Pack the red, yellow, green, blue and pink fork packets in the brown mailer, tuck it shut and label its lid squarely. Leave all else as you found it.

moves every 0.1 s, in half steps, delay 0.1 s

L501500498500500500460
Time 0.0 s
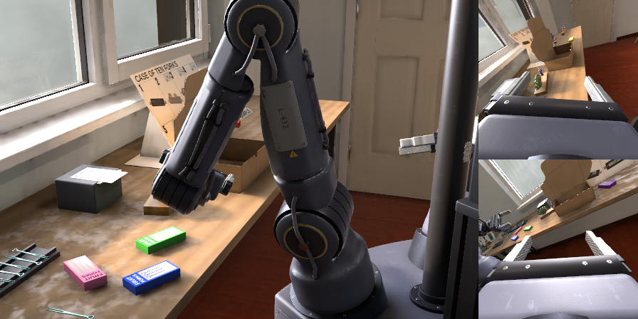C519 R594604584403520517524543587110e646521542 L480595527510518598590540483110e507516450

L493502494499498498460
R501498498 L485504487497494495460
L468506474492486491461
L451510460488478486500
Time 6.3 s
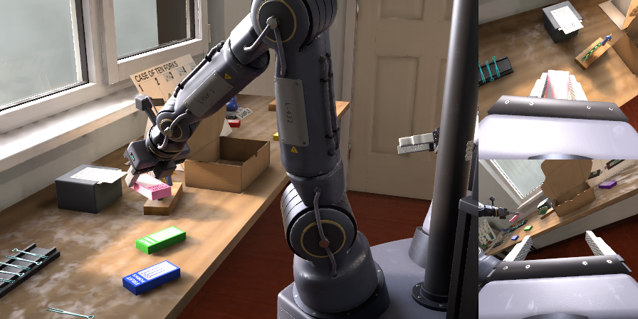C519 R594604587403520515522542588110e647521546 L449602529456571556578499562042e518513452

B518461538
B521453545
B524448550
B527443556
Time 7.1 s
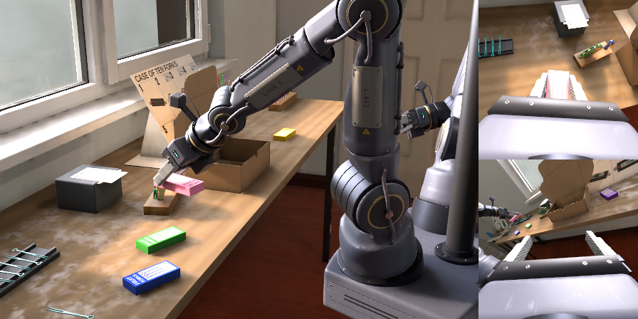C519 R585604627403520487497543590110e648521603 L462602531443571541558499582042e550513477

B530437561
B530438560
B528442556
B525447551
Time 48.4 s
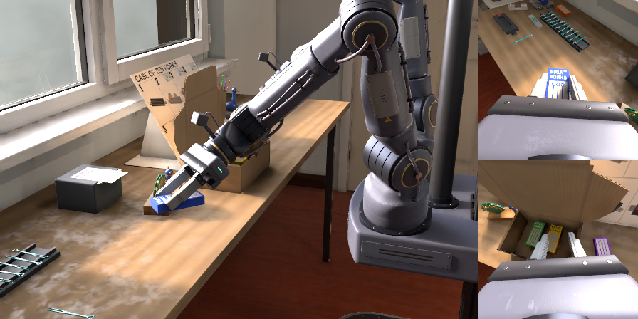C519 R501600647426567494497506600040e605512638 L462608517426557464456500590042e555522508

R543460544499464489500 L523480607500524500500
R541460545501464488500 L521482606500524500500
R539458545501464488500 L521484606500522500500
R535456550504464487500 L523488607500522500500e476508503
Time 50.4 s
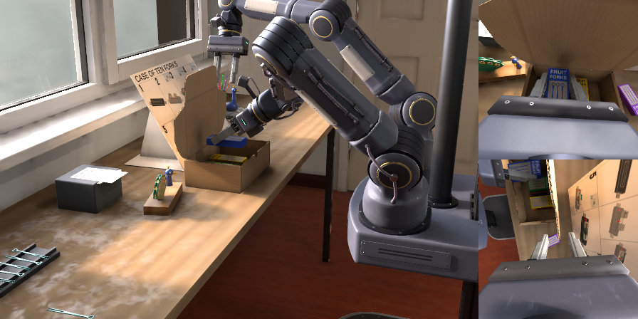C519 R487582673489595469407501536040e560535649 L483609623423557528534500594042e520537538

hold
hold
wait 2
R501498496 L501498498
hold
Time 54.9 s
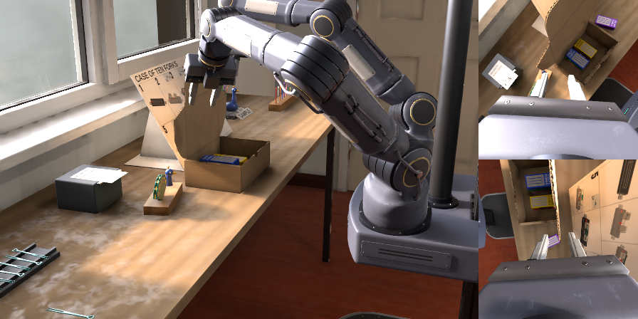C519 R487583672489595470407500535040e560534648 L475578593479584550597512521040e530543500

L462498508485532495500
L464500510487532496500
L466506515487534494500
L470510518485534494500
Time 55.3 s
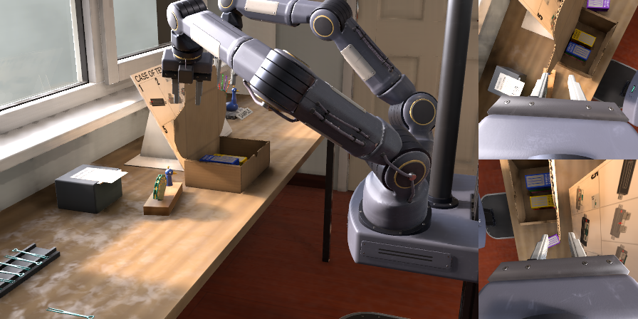C519 R487583672489595470407500536040e560534648 L466577594494590544600508496040e517549511

L475516522485532495500e465516583
L481518522487530496500
L489518516490524497500
L495514511494516498500
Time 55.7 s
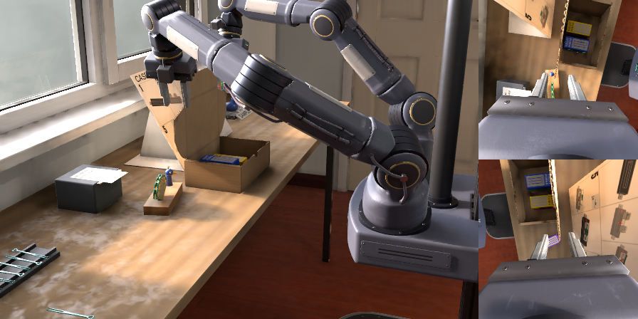C519 R487583672489595470407500536040e560534648 L460581598508594534596502471040e509553528

L499506504
hold
hold
hold
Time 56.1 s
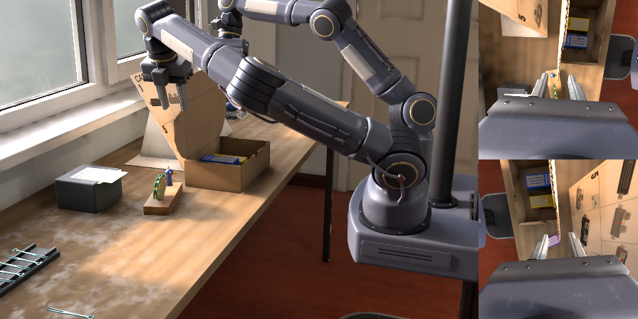C519 R487583672489595470407500535040e560534648 L459583600512594531593500464040e507555533

hold
L504498501
hold
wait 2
R501510496 L506510502
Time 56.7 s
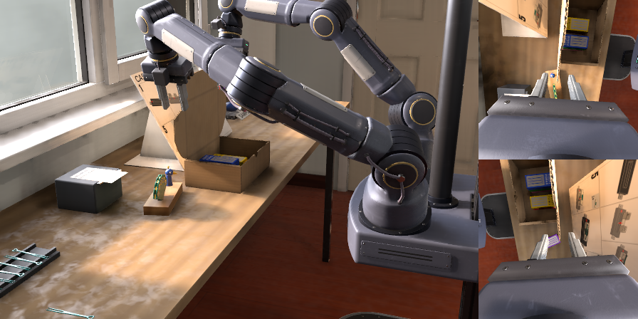C519 R487583672489595470407500535040e560534648 L460583600511594531593500464040e507555533

R500522492 L508522507
R498536485e491506483 L508536509
R496542484500500500460 L507542511498498499460
R498538487 L507538511
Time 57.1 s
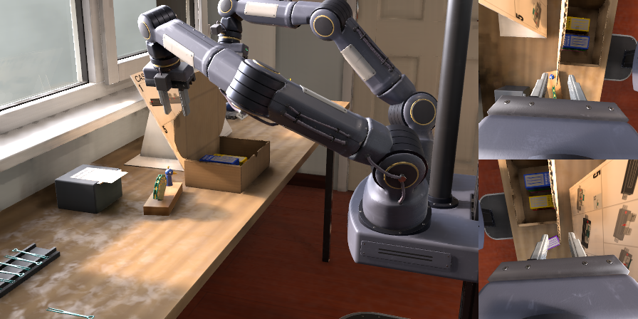C519 R487588670489595470406500535040e559535645 L461588601511594531594500465040e507557530

R498526491 L505526510500500500500
R501512496 L505512504
hold
hold
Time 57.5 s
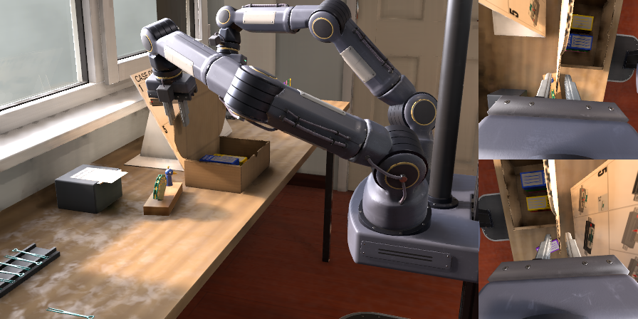C519 R486593669489595470407500535020e559535644 L461593603512595530594500465019e506558529

L502498501
hold
hold
R504498499499506502500 L504498499502494501500
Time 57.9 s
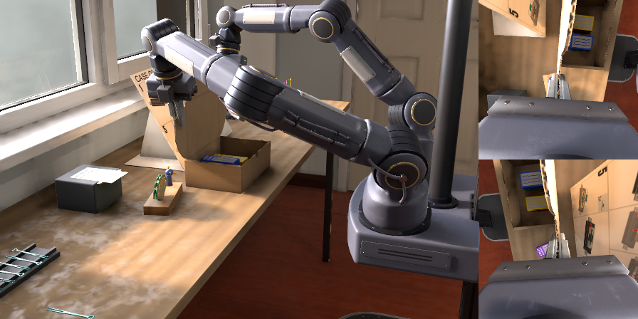C519 R486593669489595470407500536002e559535644 L461593603511595530594500465002e506558529

R507498498501514502500 L509498498501486502500
R512498495501524504500 L513498498501476502500
R514498494501532504500 L516498496503468503500
R517500492501536504500 L518498497503464505500
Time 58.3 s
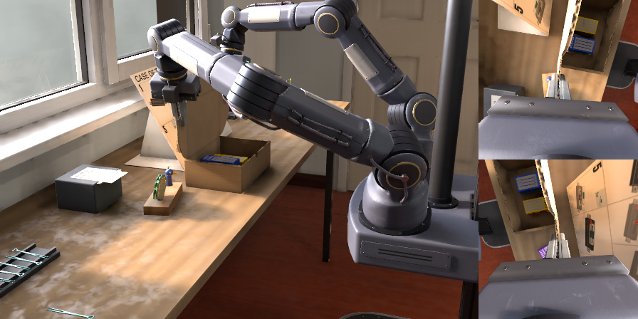C519 R488593668483595472412498547002e562532642 L463593602506594532597502477002e508557526

R515500490500536506500 L518500497503462505500
R515500490500538506500 L517500499503462505500
R514500489498538506500 L517500499503462503500
R514500489498538506500e525484464 L517500499503462503500
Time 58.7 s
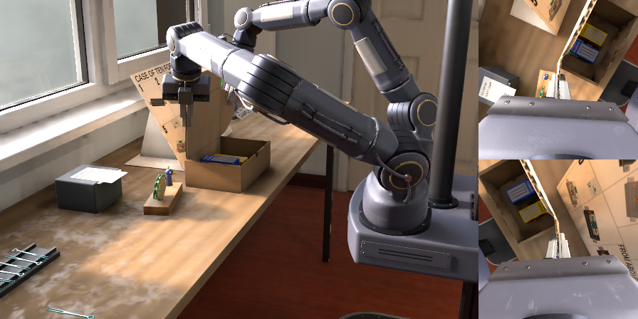C519 R491594667472594479428494569002e570526636 L466594602493594535600506505002e513552518

R514500489498538506500 L516500501503462503500
R514500488498538506500 L518500501505462504500
R512500487498538506500 L518500501505462504500
R512500487498536506500 L518500503505462504500
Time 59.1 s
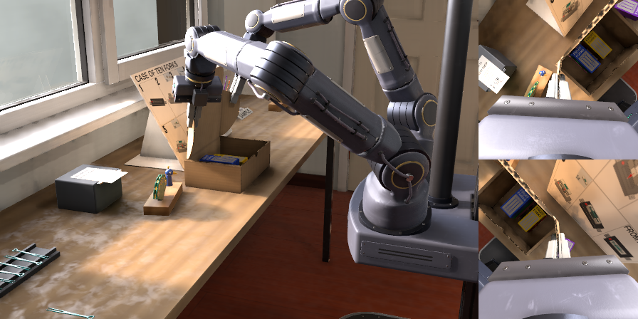C519 R493594664463592487450492587002e576522628 L469594602481592534594508532002e519545514

R510502488498536508500 L515502505505464504500
R510502486498536508500 L517502505507464504500
R510502486497536510500 L518502503507464504500
R510504486497536510500 L520502504507464506500
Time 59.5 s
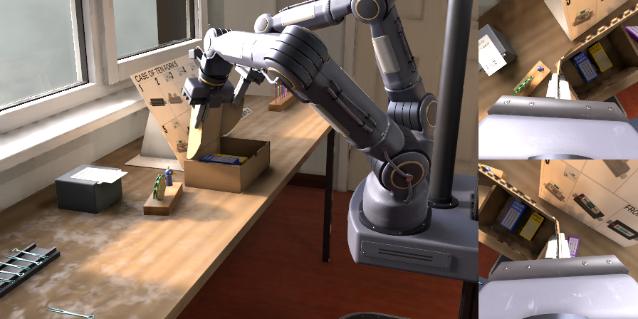C519 R495595662456590497476492597002e581520620 L472595603469589532582508557002e525539514

R510504486497536512500 L520502504508464507500
R510504486497536512500 L517504505510464507500
R510504486497536512500e514514446 L517504507510464507500
R510506486496534513500e513516443 L517504507510464507500
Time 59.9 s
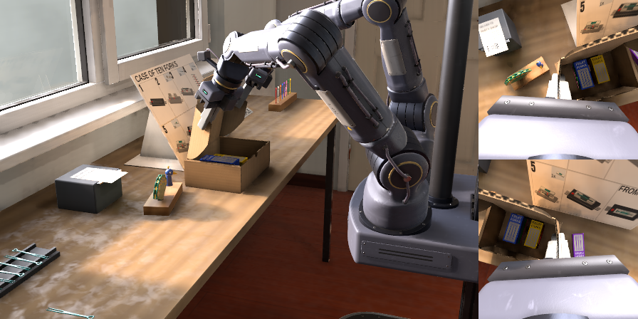C519 R497596659449585508503493600002e586521611 L476596603456585528564507577002e531532516

R511506484496534513500e512516445 L517504505512466508500
R511508484497532518500e519514451 L518508503514468510500
R513510485496530520500 L520510504515468513500
R515512486497528524500 L522512504518470516500
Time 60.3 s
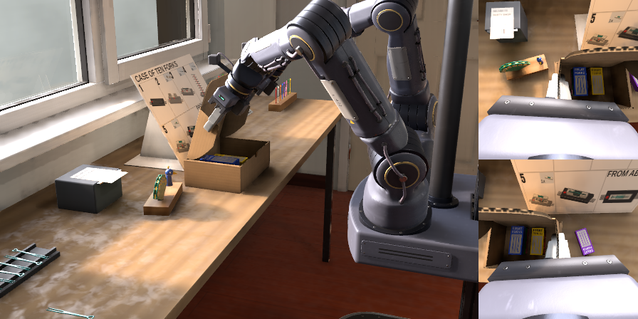C519 R498597656442579519528497596002e589524599 L479598604444579524542503591002e535528519

R514512488497526524500 L520512504518474516500
R514514489499518523500 L518514501514482517500
R512518493502506521500e531462557 L516514496509490517500
R514520494504502520500e539430637 L516514496509496519500
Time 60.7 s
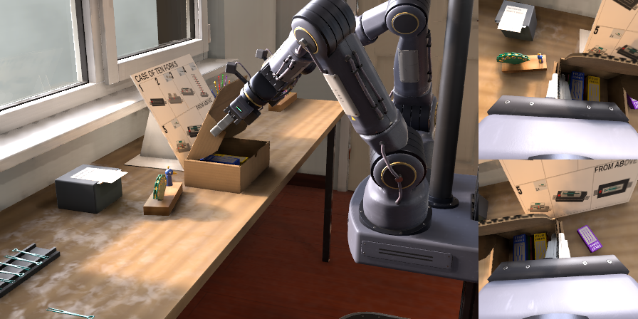C519 R501600653433568529543504590002e595525594 L483600605431568523528496596002e538525523

R520526497504502514500e526434685 L515512498508498517500
R517518499505502512500e508464671 L513510500506498514500
R513514500503500511500e493490608 L511510499505498512500
R509512498503500511500e483500549 L509510497505500512500
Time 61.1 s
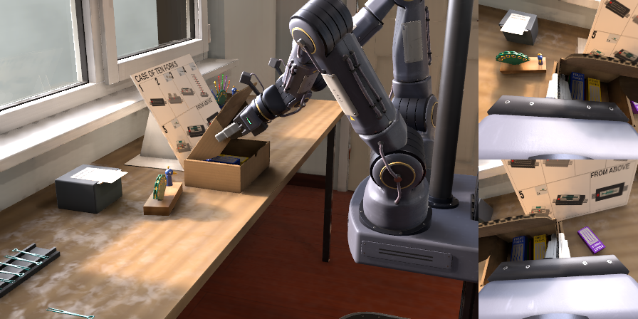C519 R503603652425557533543506590002e602513628 L485603604422557526527494596002e537526524

R509514498505500512500 L510512495504500514500
R511520499509500519500 L510518495506500521500
R515528498510500528500 L512524493510498528528
R514526496509500526500e429522494 L512524495511498526500
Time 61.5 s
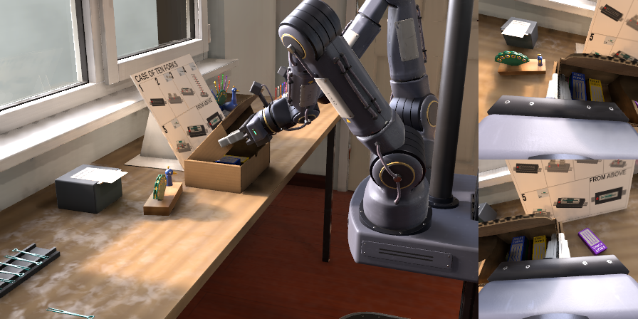C519 R505606652417544535542507591002e597513635 L487607603415545529529493596002e532528527

R509520497505502518500e441520495 L509516497507498519500
R505510497502500509500 L508508500503500509500
hold
hold
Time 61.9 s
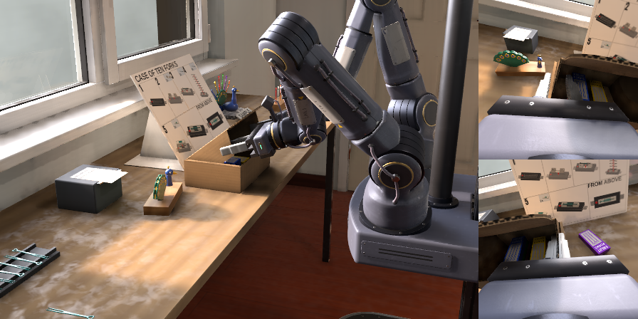C519 R507610651413532537541508591002e585517634 L489610603411533530529491595030e523535533

hold
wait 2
L499502498498502506500
L493508496497504510500
L488516492495506517500
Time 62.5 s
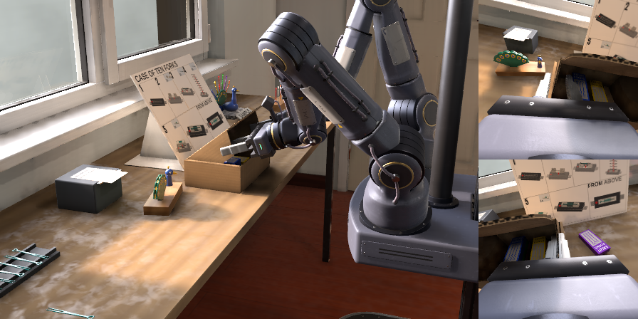C519 R507610651413532537541508591002e585517634 L488610603410532530529492595030e522535534

L486522492496508522500
L491528495497508516500
L497530497498504508470
L498524499
